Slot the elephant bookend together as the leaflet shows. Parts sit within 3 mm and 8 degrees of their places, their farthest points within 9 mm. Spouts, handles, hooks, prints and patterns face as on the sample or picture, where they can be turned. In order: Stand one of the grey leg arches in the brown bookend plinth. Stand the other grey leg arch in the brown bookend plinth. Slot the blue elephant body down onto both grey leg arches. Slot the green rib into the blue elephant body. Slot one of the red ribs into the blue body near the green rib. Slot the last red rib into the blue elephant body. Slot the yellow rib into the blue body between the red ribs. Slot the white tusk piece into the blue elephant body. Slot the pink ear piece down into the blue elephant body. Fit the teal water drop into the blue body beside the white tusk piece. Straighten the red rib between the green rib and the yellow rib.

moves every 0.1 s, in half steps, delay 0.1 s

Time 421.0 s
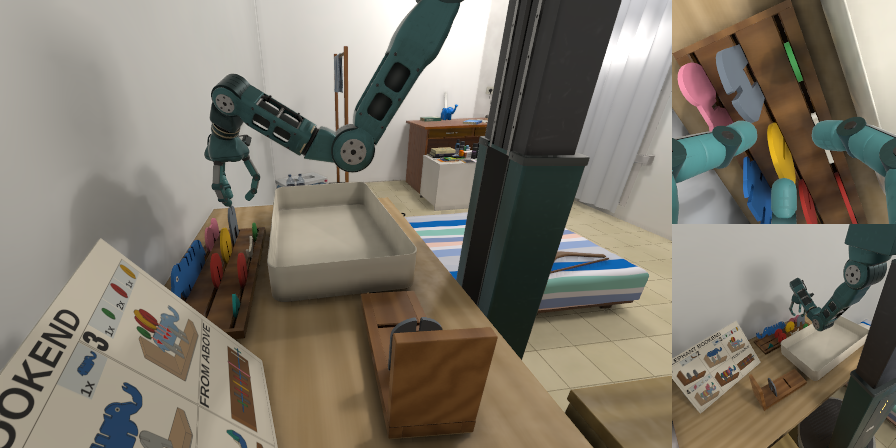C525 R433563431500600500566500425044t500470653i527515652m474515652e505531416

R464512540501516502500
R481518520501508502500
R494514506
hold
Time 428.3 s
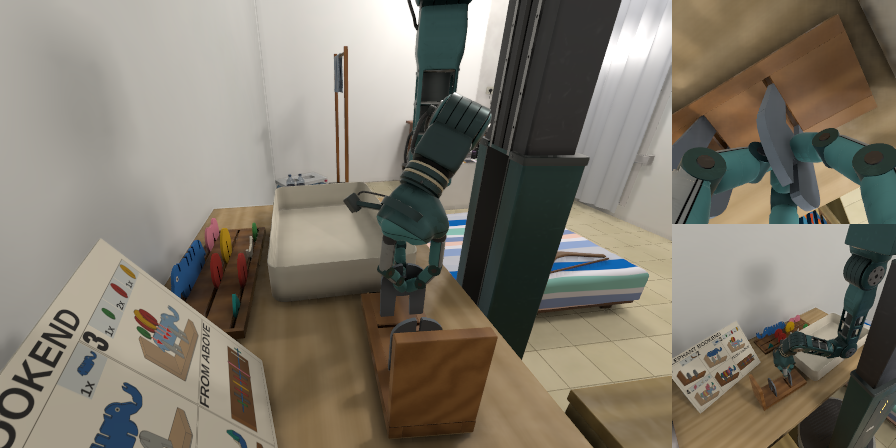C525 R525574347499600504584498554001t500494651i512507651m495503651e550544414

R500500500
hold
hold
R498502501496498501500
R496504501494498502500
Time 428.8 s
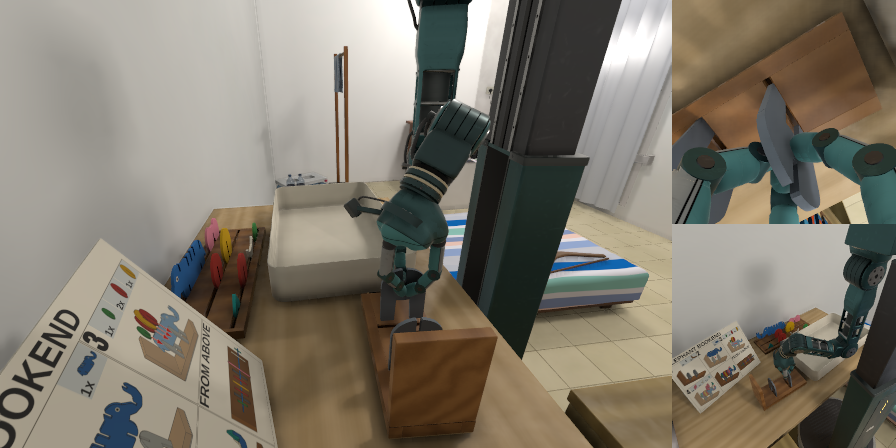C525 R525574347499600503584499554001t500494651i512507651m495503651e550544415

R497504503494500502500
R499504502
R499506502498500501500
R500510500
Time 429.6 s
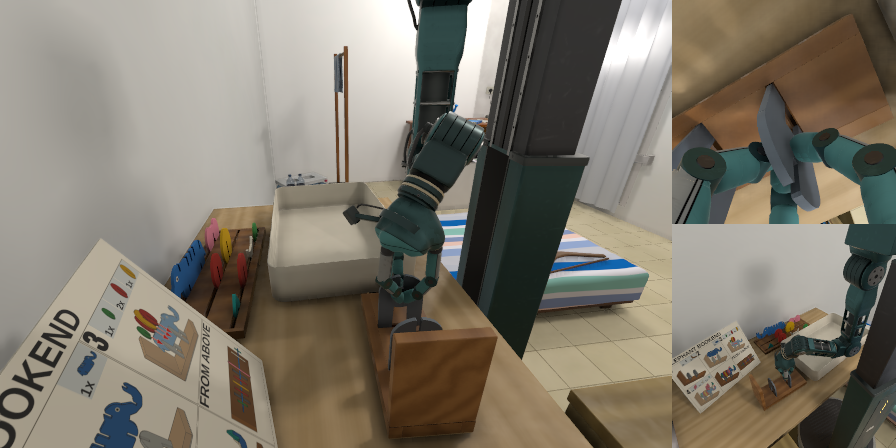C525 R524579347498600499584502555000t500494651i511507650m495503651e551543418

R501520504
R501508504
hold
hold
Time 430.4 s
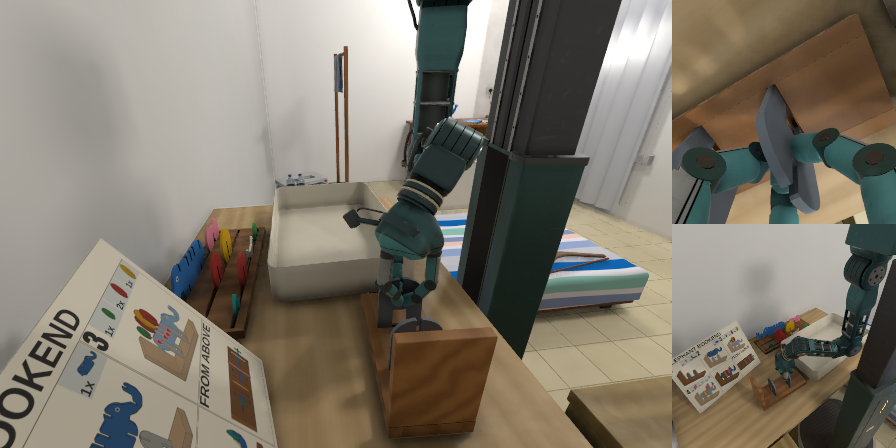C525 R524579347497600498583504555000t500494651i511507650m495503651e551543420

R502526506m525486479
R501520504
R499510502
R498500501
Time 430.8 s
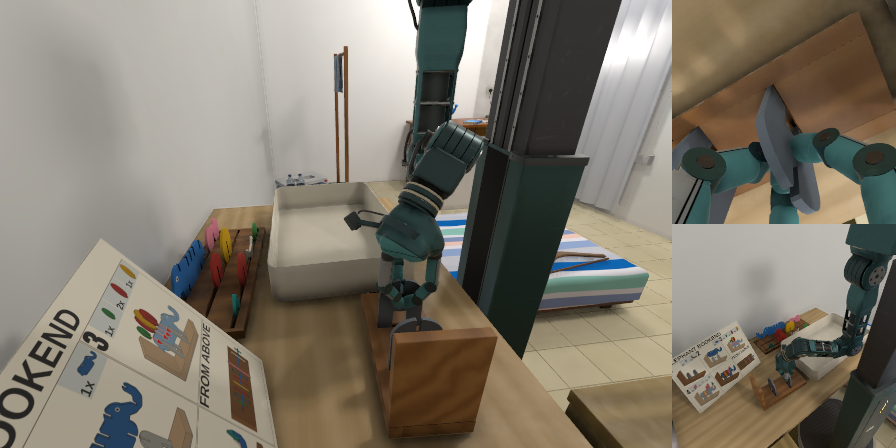C525 R525580347497600498583503555000t500494651i511507650m495503651e551543420

R498498501
R498500501500500500500
hold
hold
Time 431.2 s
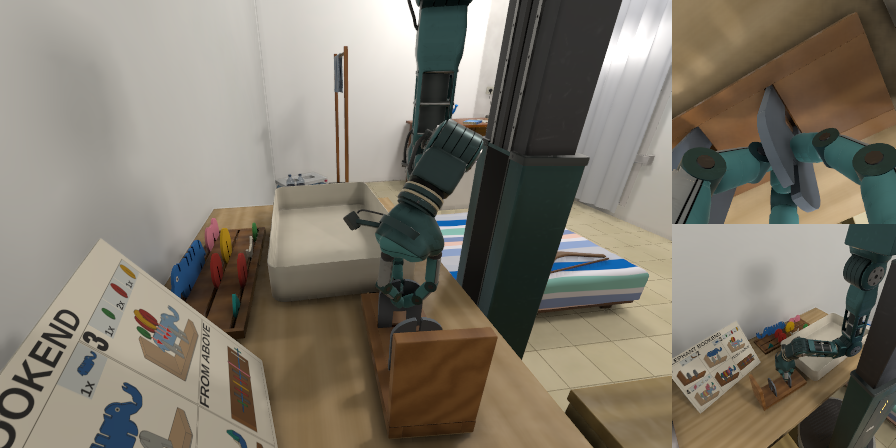C525 R525580347498600499583503555000t500494651i511507651m495503651e551543420

Rt500511494i486492492m514492491
Rt500501500i499500500m501500500
Rt500499500i501500500m499500500
Rt500498500i501501500m499501500
Rt500498499i501500499m499501499
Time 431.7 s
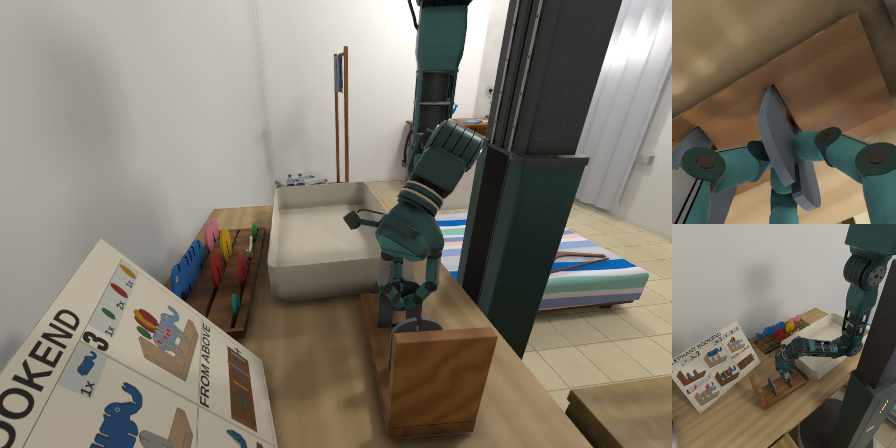C525 R524580347498600499583503555005t500492652i514508651m493504652e551543420

Rt500498499i501501499m498501499
Rt500488500i508505500m490506500
Rt500481500i516509501m482510500
Rt500480501i515509502m482511501
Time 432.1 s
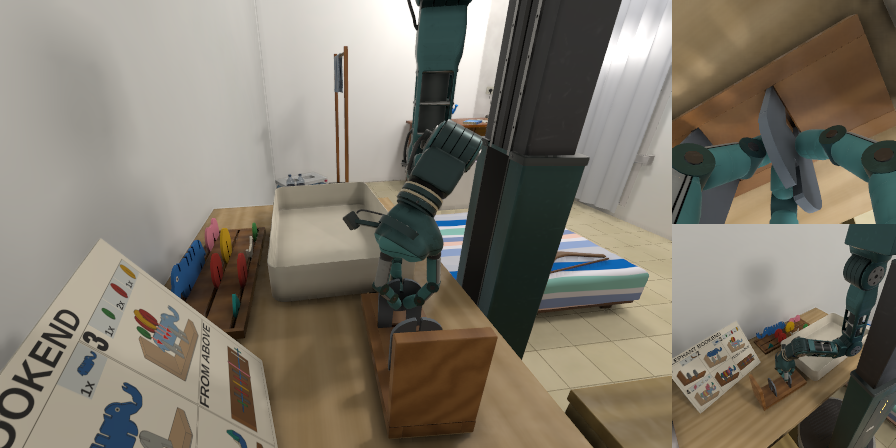C525 R524580347498600499584503555023t500481652i520512651m485509651e551543420

Rt500488501i509505501m488507501
Ri502501501m495503501
Ri498499500
R500490500i497498500
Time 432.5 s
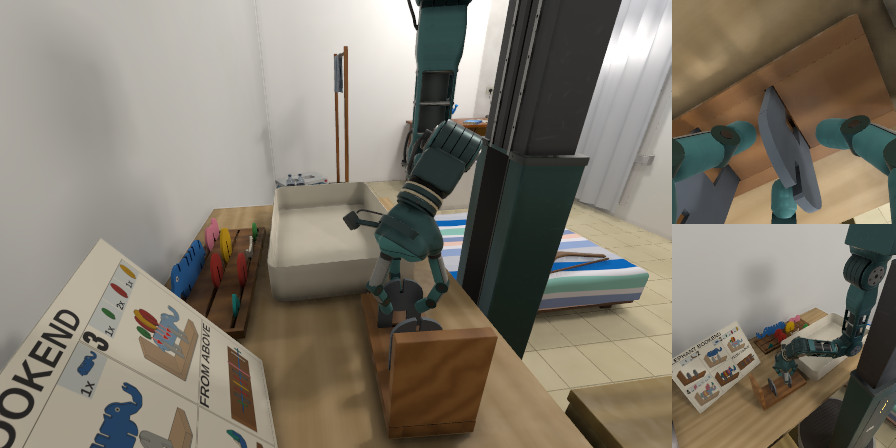C525 R524580347498600499584503555046t500469653i528516652m473515652e551543420

R500476500
R500454500
R498432501
R481420506499506498500
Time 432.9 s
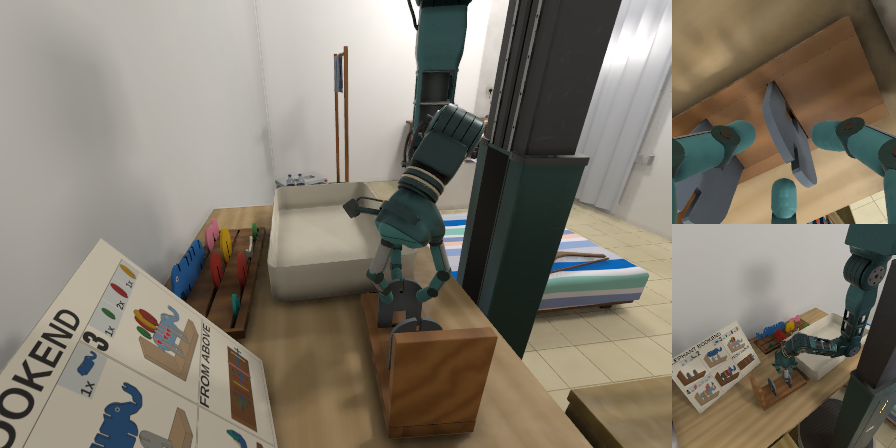C525 R524571348498600498584503555044t500469653i526515652m473515652e550544416

R455424518499518498500
R429448528499530496500
R409480536497538497500
R398500542497542497500
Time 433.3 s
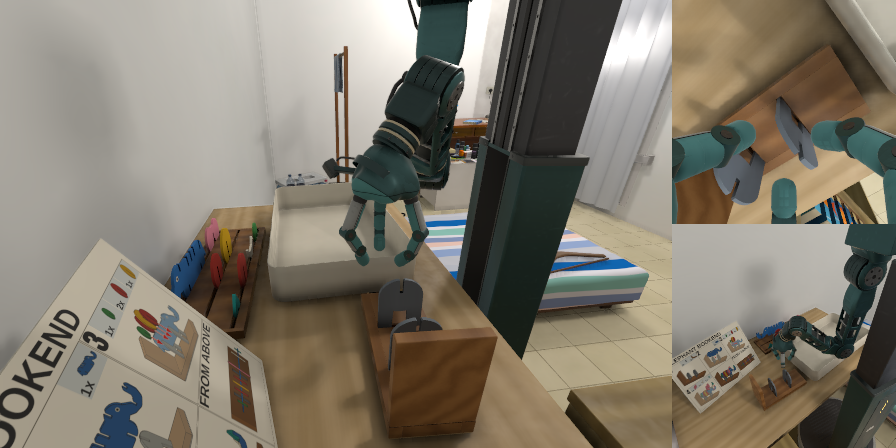C525 R511560353500600497593502538044t500469653i526515652m473515652e547543409

R398506544496542495500
R398508542497542497500
R397510540497542497500
R397510540499542496500
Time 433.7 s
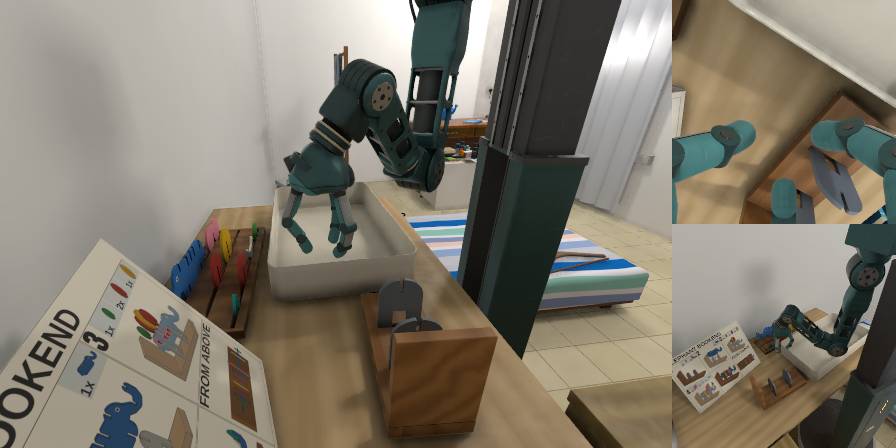C525 R489561362502600493600498507044t500469653i526515652m473515652e541543406

R397508540499542496500
R395508540497542497500
R398510542497542497500
R398510542497542497500
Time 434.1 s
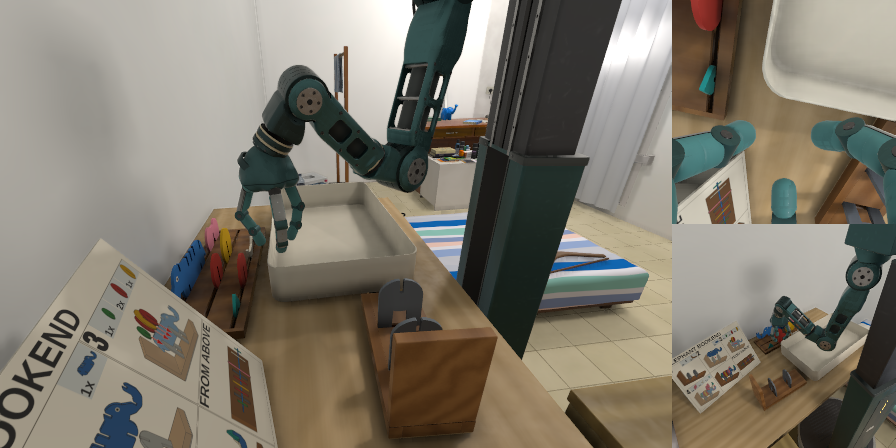C525 R467563371504599490597494477044t500469653i526515652m473515652e529540402

R397508540498542499500
R398508542498544499500
R400508541497542497500
R398508542497542497500
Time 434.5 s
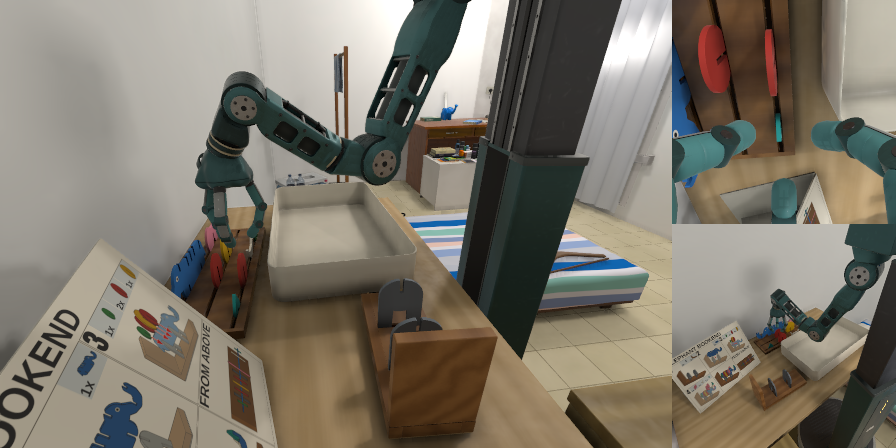C525 R442565381504599486583489445044t500469653i526515652m473515652e513534401

R398506542499542496500
R403508538499540496500
R412510535498536499500
R433514527498528499500
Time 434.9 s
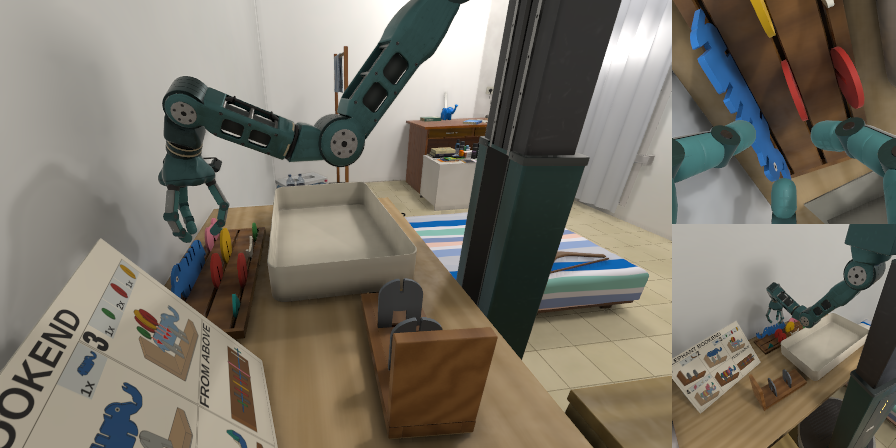C525 R422567389502599483564486424044t500469653i526515652m473515652e496523401

R461520516500516500500
R483518507500508500500
R496510501
hold
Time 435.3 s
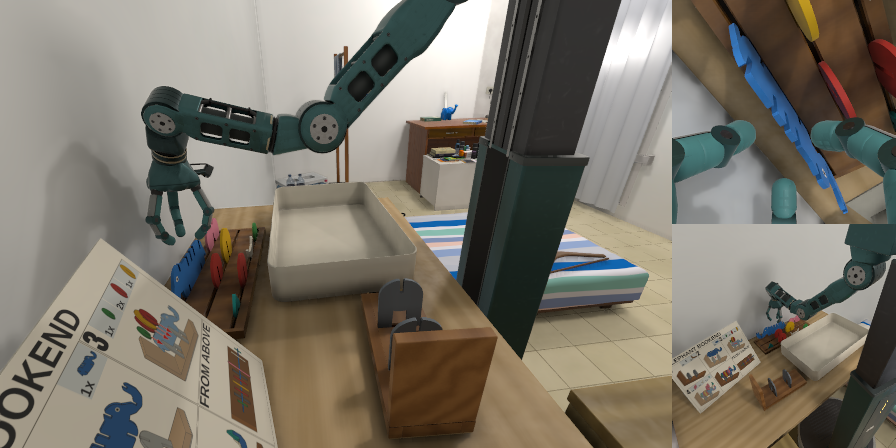C525 R419570390502598483559485421044t500469653i526515652m473515652e492519401

hold
hold
R499514496t500505500i496498500m504498500
R496528495501500502500
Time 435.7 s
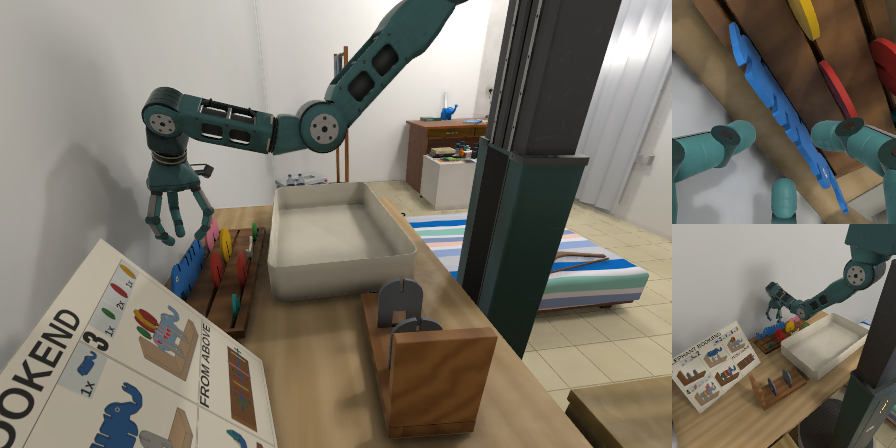C525 R419572390502599483559485421041t500471653i525514652m475515652e492519401

R498542492t500505500i496498500m504498500
R500552492t500505500i496498500m504498500
R501554491t500505500i496498500m504498500
R501546491t500505500i496498500m504498500
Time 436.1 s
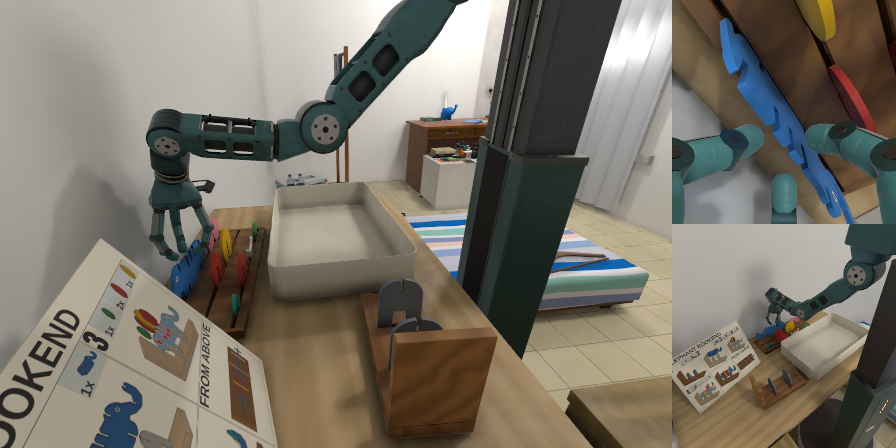C525 R419581388501599483559486421031t500477653i521512652m479512652e492519400

R500534494t500505500i496498500m504498500
R501522496t500505500i496498500m504498500
R501510498t500505500i496498500m504498500
Rt500505500i496498500m504498500
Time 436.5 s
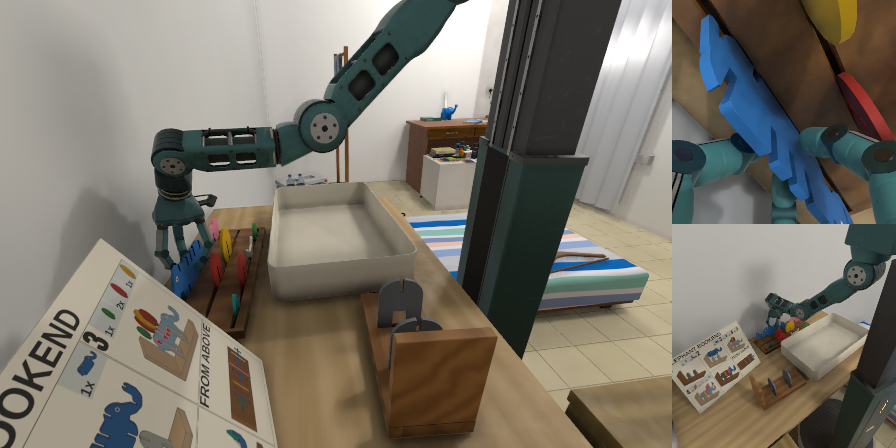C525 R419586387501599483559486421020t500483653i516509652m483510652e492519400

R500500500t500505500i496498500m504498500
Rt500505500i496498500m504497500
Rt500505500i496498500m504497500
Rt500505500i496497500m504497500
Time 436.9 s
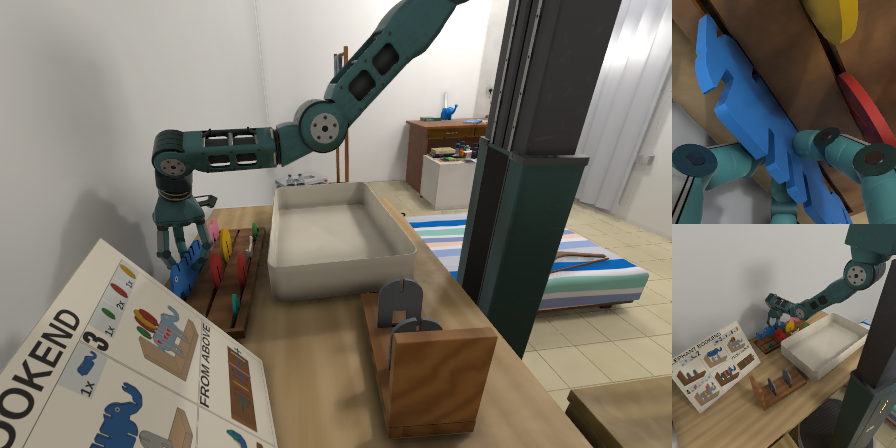C525 R419586387501599483559486421010t500489653i513507653m488507653e492519400

Rt500501500i500500499m505497500
Ri500500499m505497500
Rm505497500
Rm505497499
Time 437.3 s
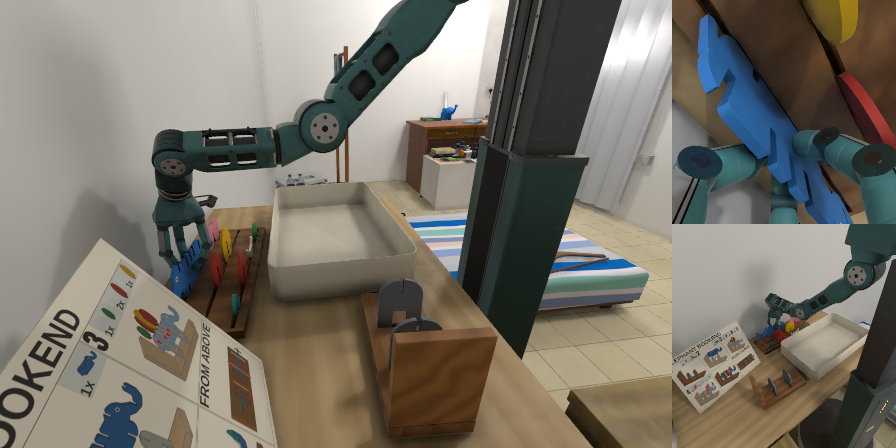C525 R419586387501599483559486421007t500489653i514508653m492505653e492519400

Rt500510495i488493494m511494493
Rt500518490i478487486m520488484
Rt500523485i471483478m527485476
hold
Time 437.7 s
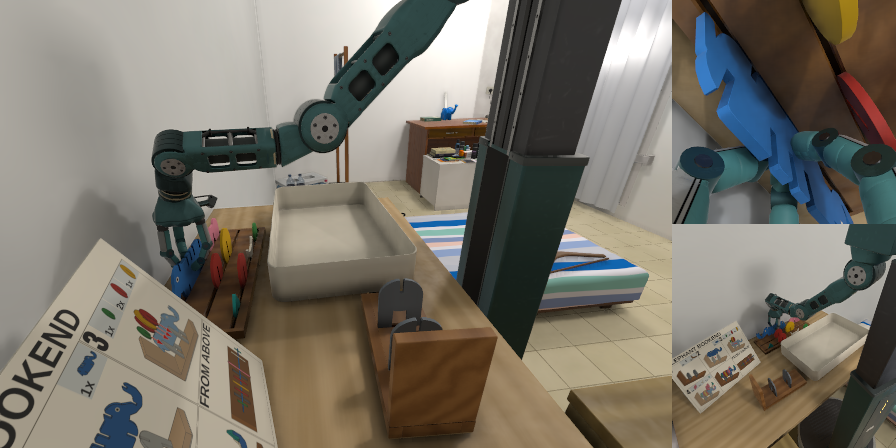C525 R419586387501599483559486421001t500493651i512507652m495503652e492519400

Rm525485478
R500492500t500520487
R500484500
R500476500
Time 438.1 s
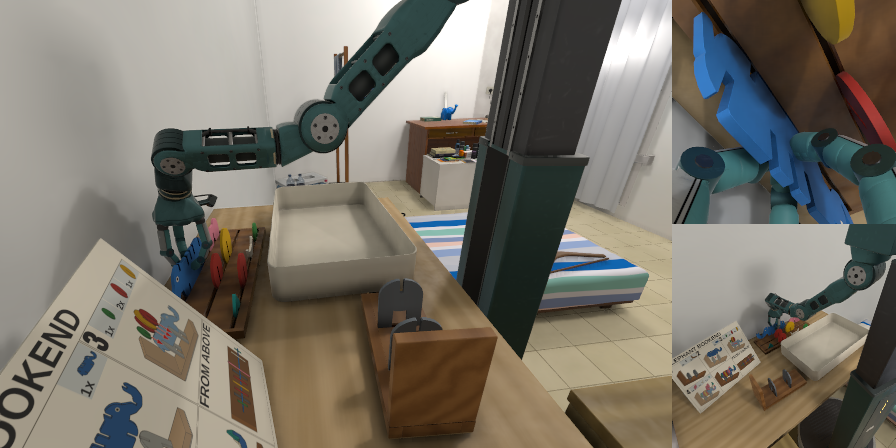C525 R419585387501599483559486421001t500494651i512507652m495503651e492519400

R500472500
R500478500
hold
hold
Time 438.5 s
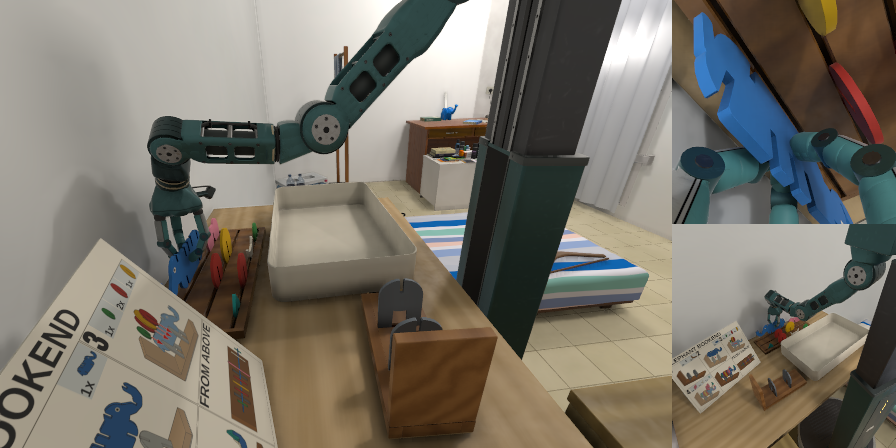C525 R419581387501599483559486421001t500494651i512507652m495503651e492519400

hold
R500496500
R500482500e498480501
R500464500e498462501
R500452500e498452501
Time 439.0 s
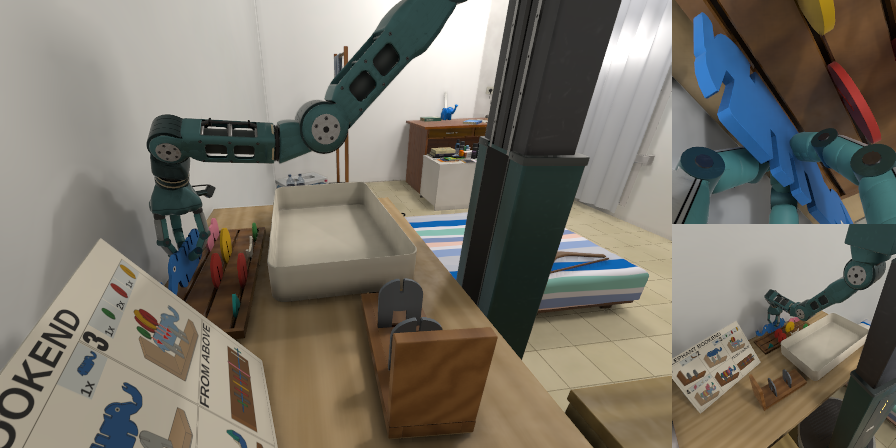C525 R419577387501599483559486421001t500494651i512507652m495503651e492515400

R501448502e500454500
R501448502e500454500
R500456500e500454500
R500472500e498462499
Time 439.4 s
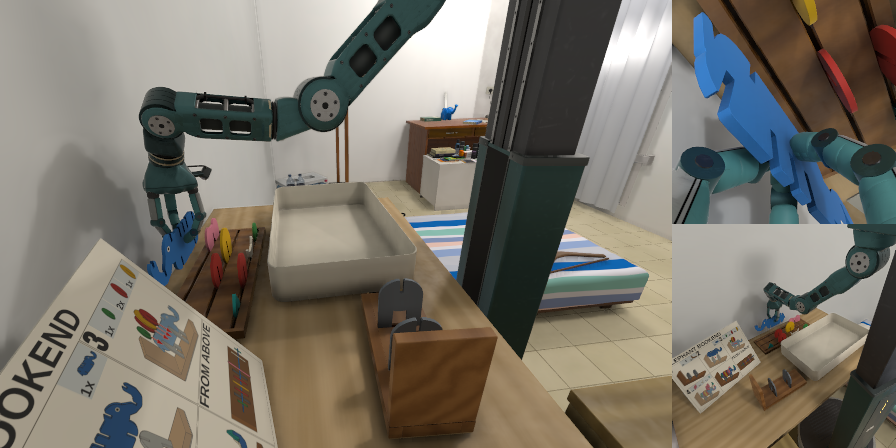C525 R419566387501599483559486421001t500494651i512507652m495503651e492506400

hold
hold
R500500500
hold
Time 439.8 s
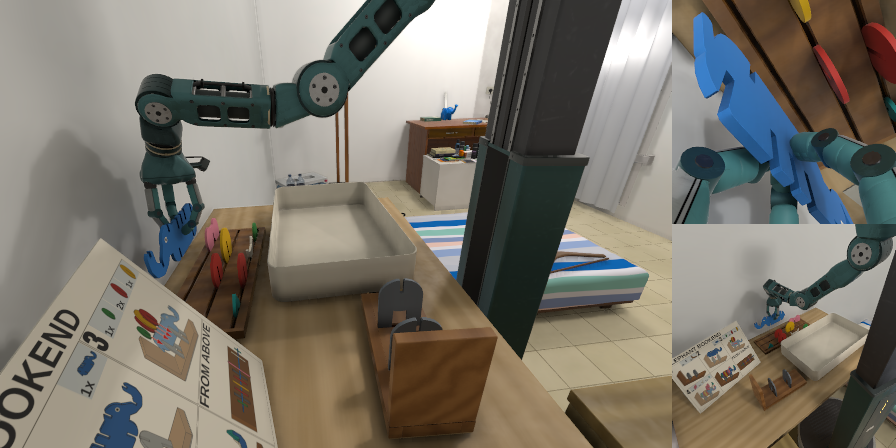C525 R419565387501599483559486421001t500494651i512507652m495503651e492503400

hold
R504482499
R510466497497506503500
R530458489486522509500
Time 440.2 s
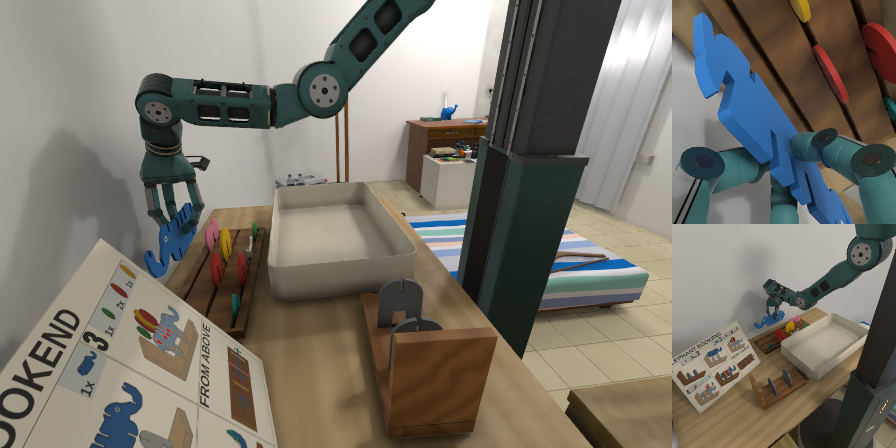C525 R419563387500599483559486421001t500494651i512507652m495503651e494505400

R554460479474538516500
R579474472462552520500
R594490465454564520500
R599498461450572515500
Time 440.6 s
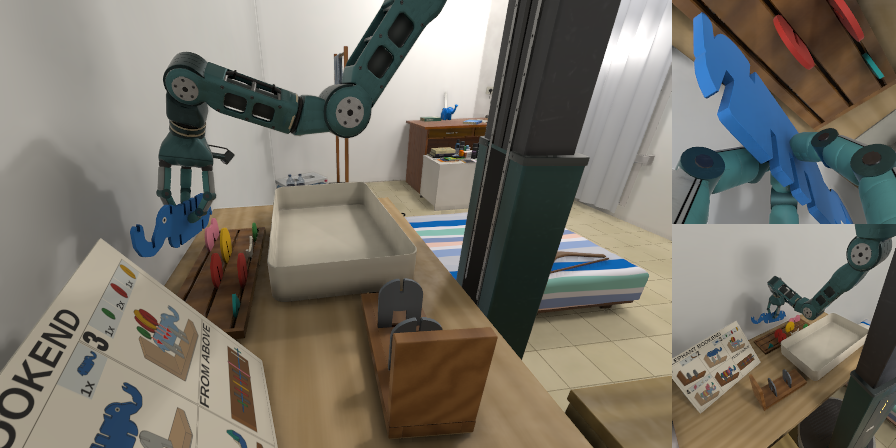C525 R431556382480592466535474410001t500494651i512507652m495503651e513518404

R600502459449574509500
R598504459449574505500
R597504460448572499500
R596502458448572495500
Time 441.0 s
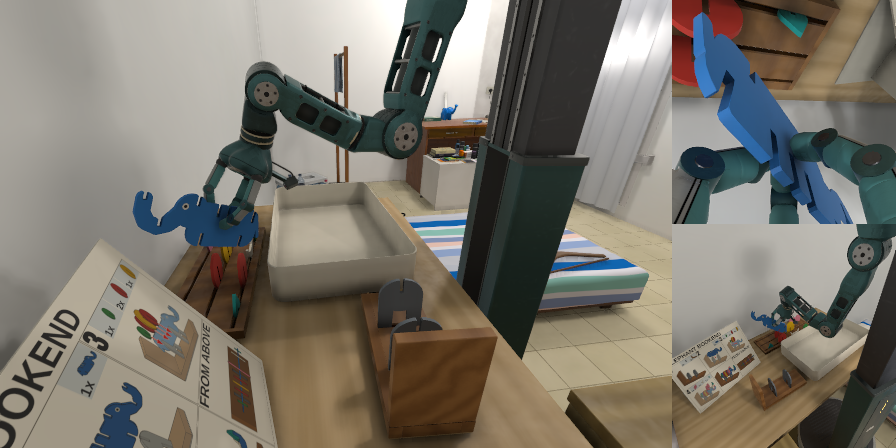C525 R451555373451574454490443419001t500494651i512507652m495503651e538527410

R596500458449574491500
R596500458451574484500
R595502456451572477500
R595502454453570470500
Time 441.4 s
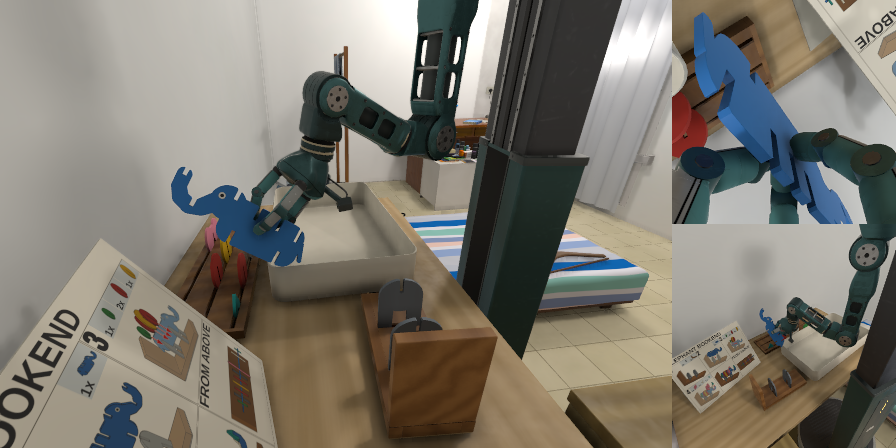C525 R471555364432563462450422461001t500494651i511507652m495503651e552528417

R593500455456570465500
R593498455461570460500
R591498455467568454500
R590498454473568447500
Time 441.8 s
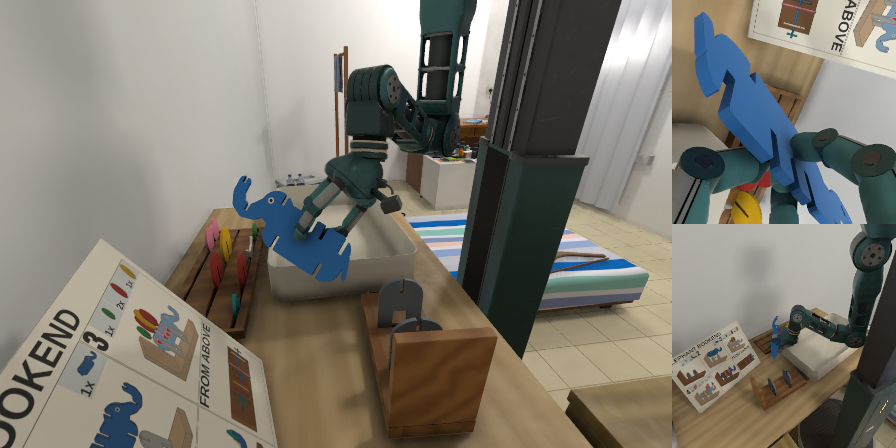C525 R494555354435573480424439523001t500494651i511507652m495503651e553528419

R590498454481568445500
R590496452491568442500
R588496452499566442500
R583498456508560445500
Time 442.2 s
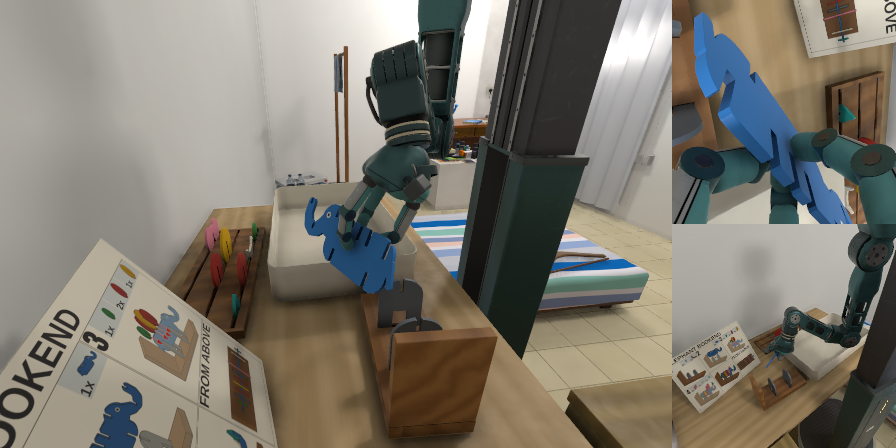C525 R511555347460591498427469561001t500494651i511507652m495503651e547527409

R574502461516554449500
R554508471515538462500
R532512482509524476500
R515510493505512490500
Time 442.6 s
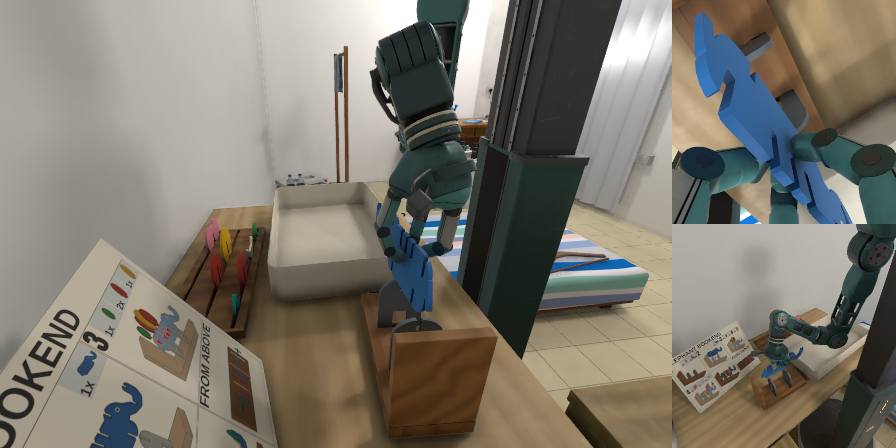C525 R526556340492598516444483581001t500494651i512507652m495503651e543526399

hold
hold
hold
R498502499501500498500
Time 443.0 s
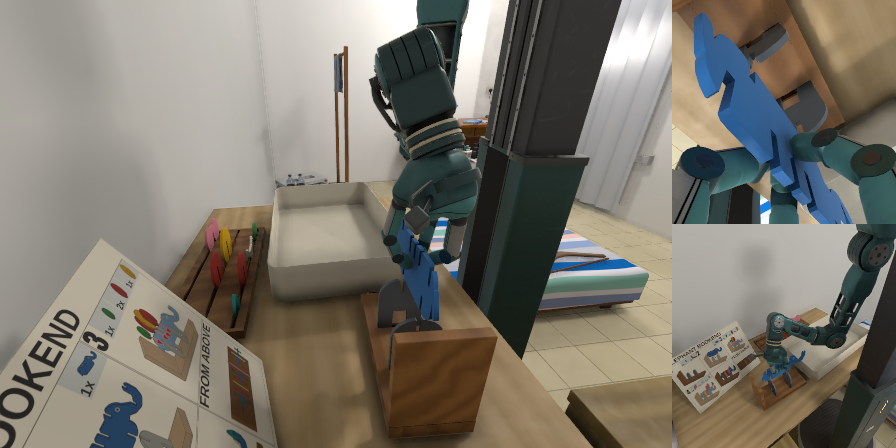C525 R527557340495598517446483583001t500494651i512507652m495503651e543526399

R496504499503500497500
R496506499504500499500
R496506501504500499500
R498506501504500499500
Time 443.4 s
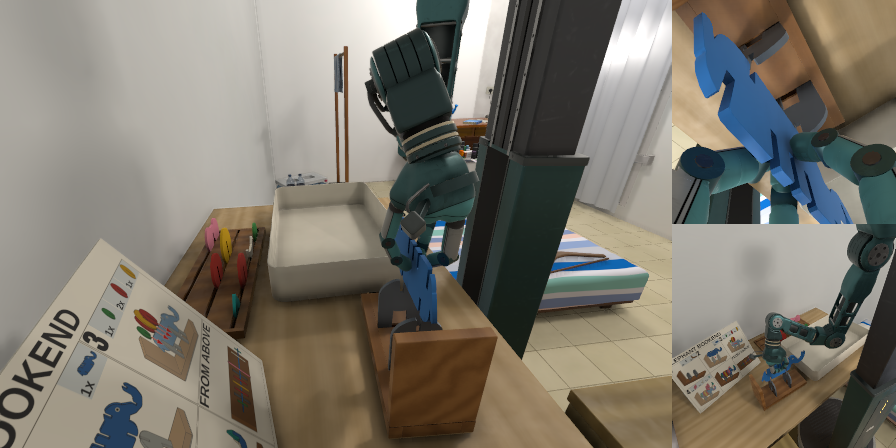C525 R526558339497598520446482582001t500494651i512507652m495503651e542525398

R498510501
R500516500
R501518502
R501520502
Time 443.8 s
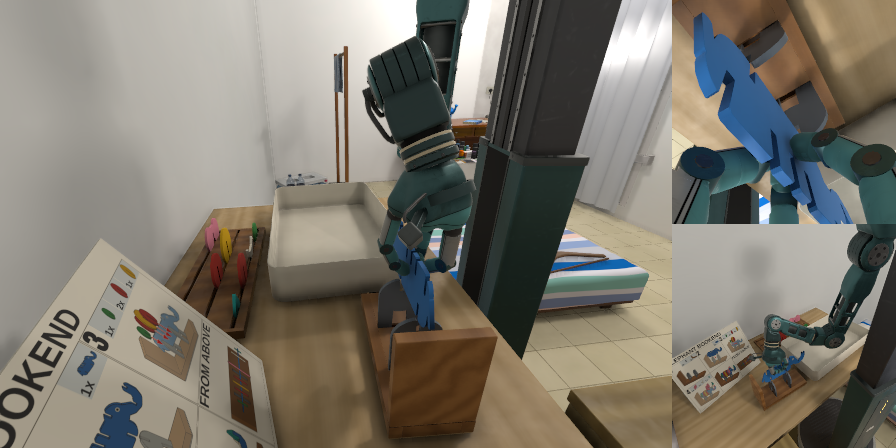C525 R526561339497598521446481582001t500494651i511507652m495503651e543526398

R501524502i473484480
R500520500
hold
hold
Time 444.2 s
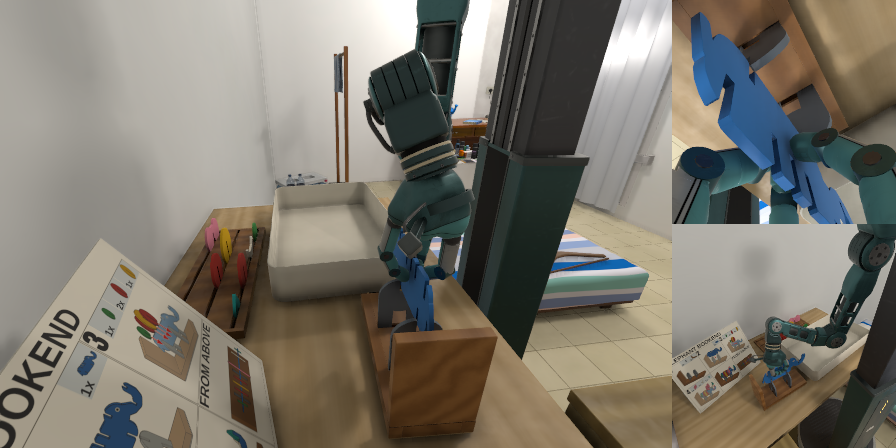C525 R526563340497598520446481582000t500494651i511507651m495503651e543526399

R500512500
Rt500515491i479488486m520489485
Rt500505497i492496496m507496495
Rt500499500i500500501m499500500
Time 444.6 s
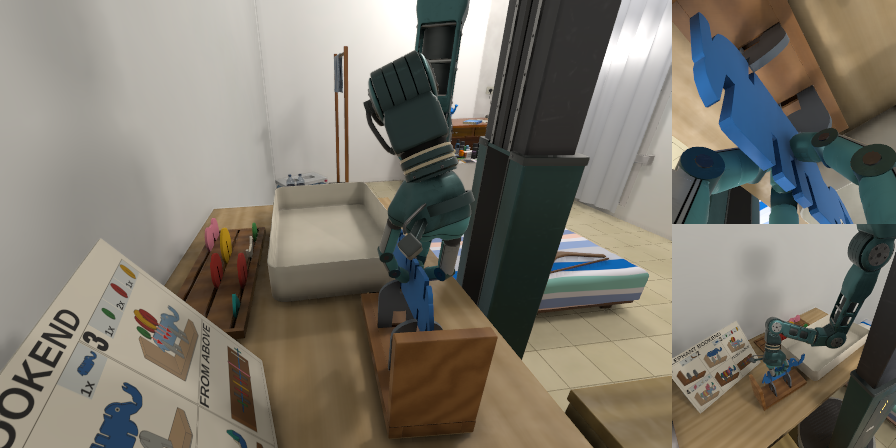C525 R526563340497598520446481582001t500494651i512507651m494503651e543526399

Rt500499500i501500500
Rt500498500i501501500m499501500
Rt500498500i501501499m499501500
Rt500494500i504502499m494503500
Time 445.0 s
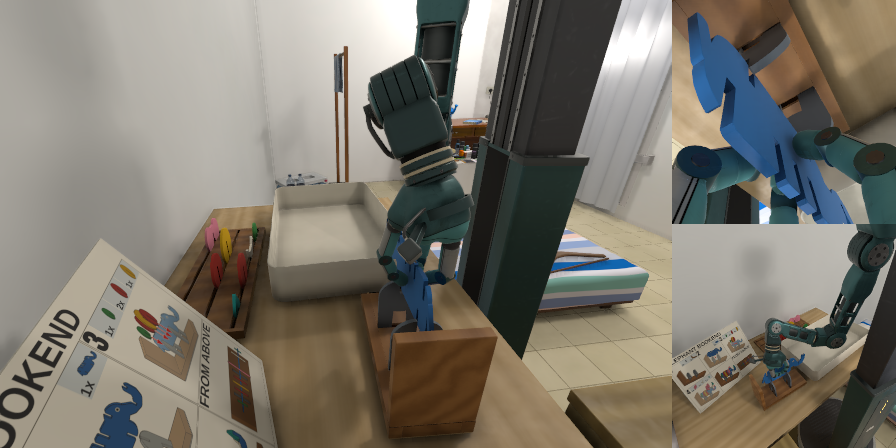C525 R526564340497598521446481582006t500491651i514508652m492504652e543526399

Rt500491501i505503500m493504501
hold
Rt500496501i501501501m496502501
Ri498499500
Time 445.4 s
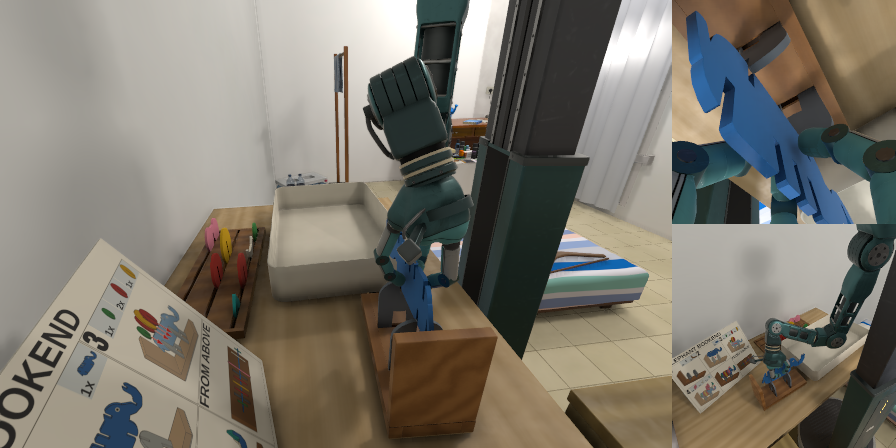C525 R526564340497598521446481582020t500483652i518511652m486508652e543526399

R498494499i497498500
R498488499
R500482500
R502478501
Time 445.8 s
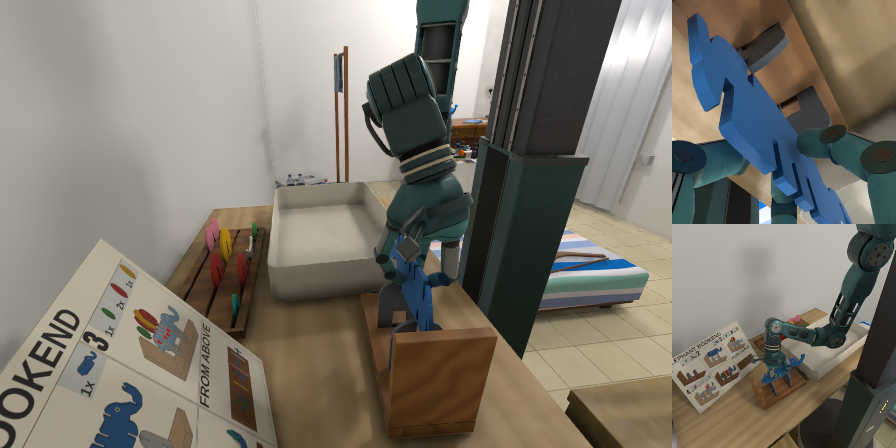C525 R526562340497598521446481582019t500482652i516509652m485509653e543526399

R500464500
R500452500
R500452500
R500464500
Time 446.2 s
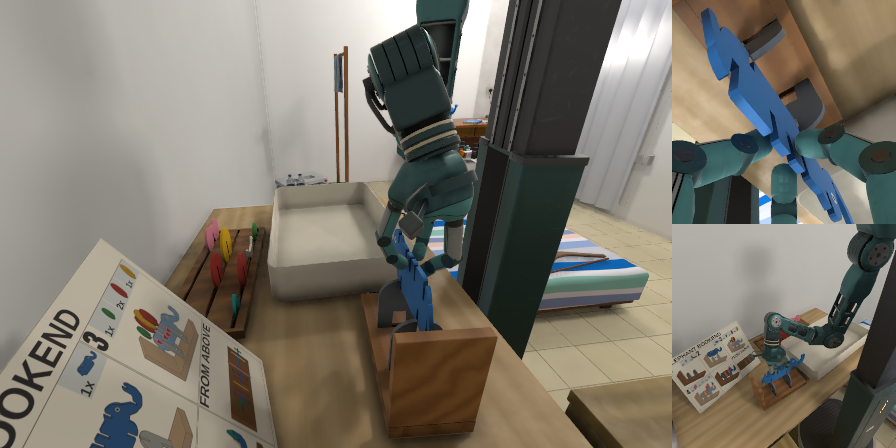C525 R526553340497598521446481582019t500482652i516509652m485509653e541525396

R500480500
hold
hold
hold
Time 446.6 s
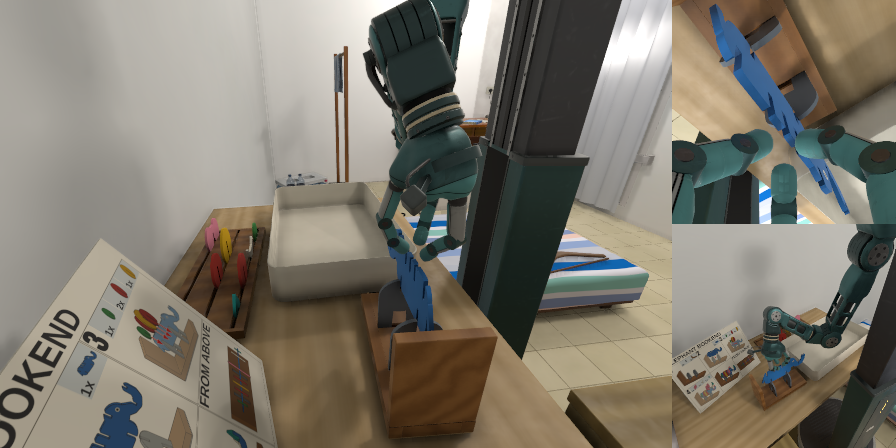C525 R526551340497598521446481582019t500482652i516509652m485509653e541524394

R500496492494498500500t500505501i497498501m505497500
R498494480487498500500t500505501
R499496469480500498500t500505500i496498500
R498498461475500495500t500506499i495497499m505497499
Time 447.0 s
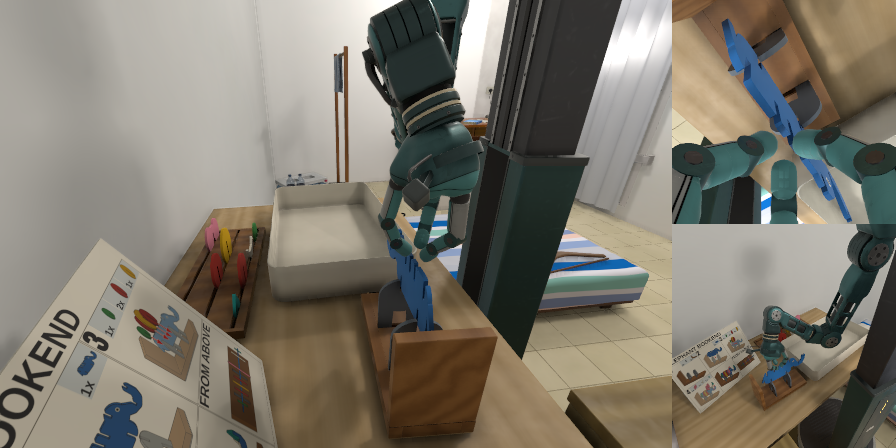C525 R526550334498599510445490583009t500487653i513507653m490506653e541525395

R498502465477500494500t500506500i495497500m505497500
R498504473482500497500t500505500
Rt500505500i496498500m504497500
Ri495497499
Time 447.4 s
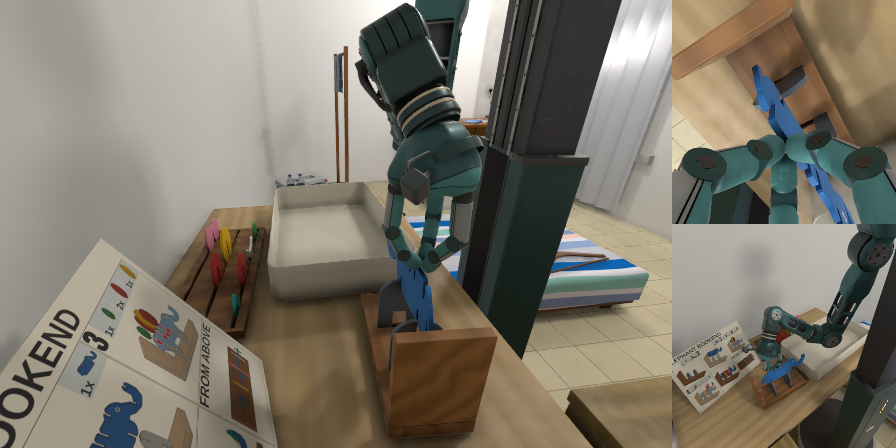C525 R526550329500600500445500584001t500492653i509505653m493504653e541525396

R500500500498500501500t500504498i496498498m505497497
R499502498t500506497i494497497m507496496
R499508498
R500516500
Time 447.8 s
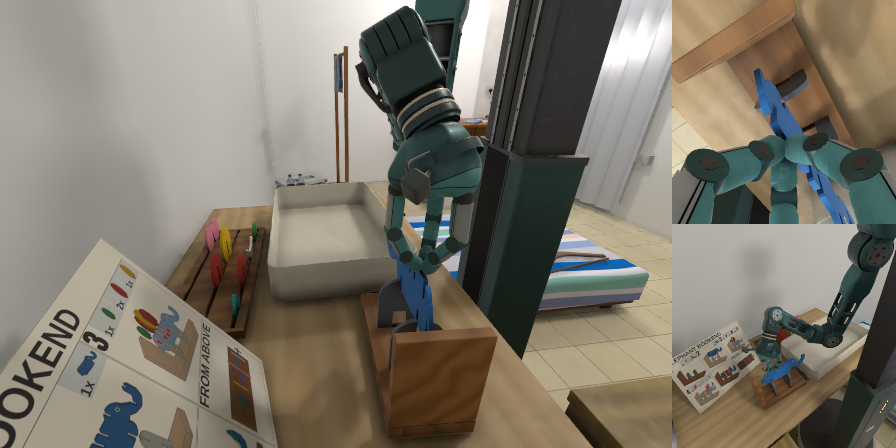C525 R526551329500600499445501584000t500493653i507504653m494504653e541525396

R502522499
R501526496t500514492i485491490m516491490
R501528496t500522487i475486481m525486482
R501528498t500526483i471483475m529483476
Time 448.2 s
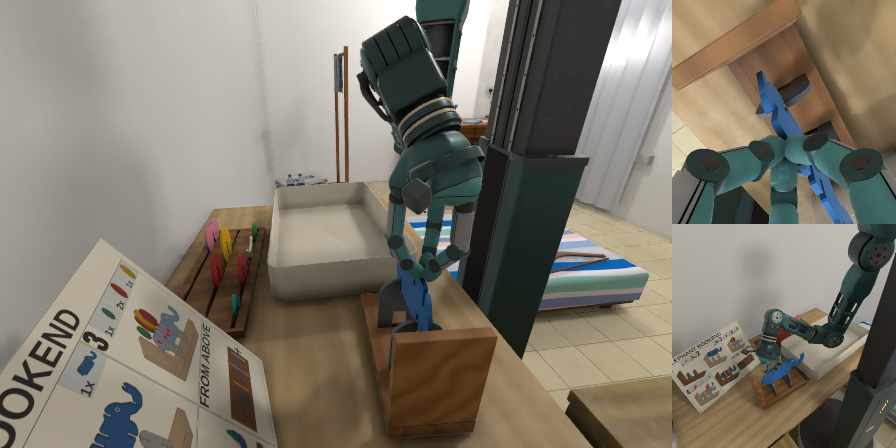C525 R526554328500600499445501584000t500493653i507504652m495503652e541525397

R500520500t500524484i472484477m528484477
Rt500524484
R500506500m529484477
R499500498t500519489i479488484m522487484
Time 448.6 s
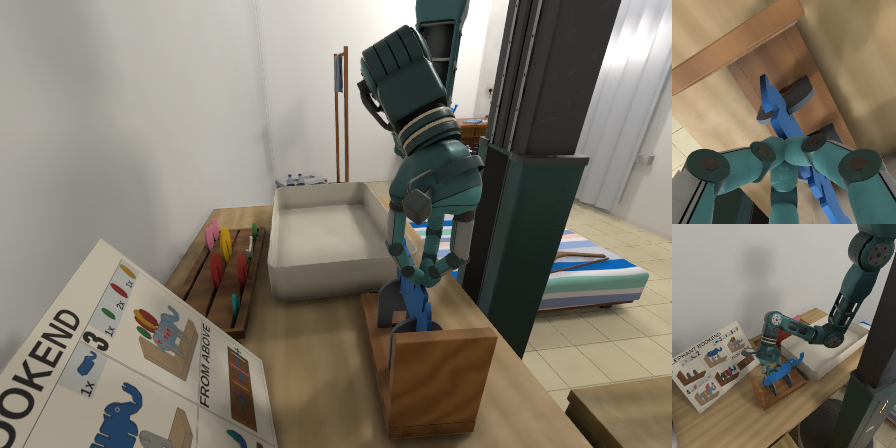C525 R526555328500600499445501584000t500494653i506503652m495503652e542525397

R499498496t500512493i486492491m514492491
Rt500505497i495497497m506497497
Rt500503498i497498498m504498498
Ri497498498m504498498
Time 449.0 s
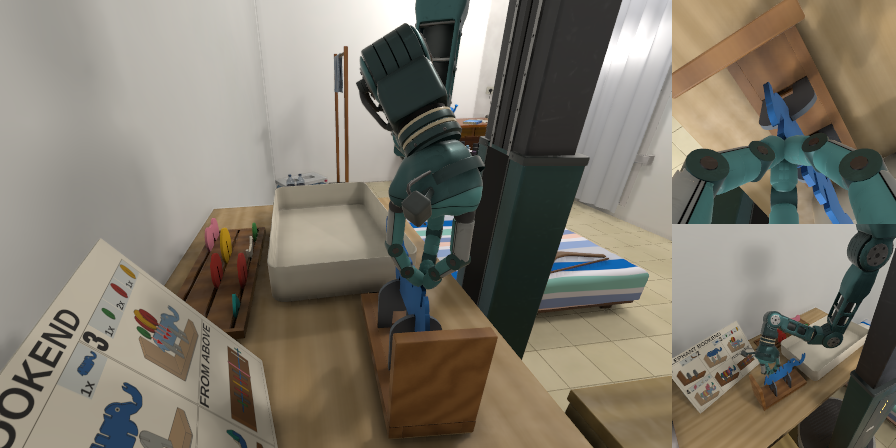C525 R526555327500600499445500584000t500492653i507504653m494504653e541525397

hold
Rt500504497
R499498504m504498497
R498492515
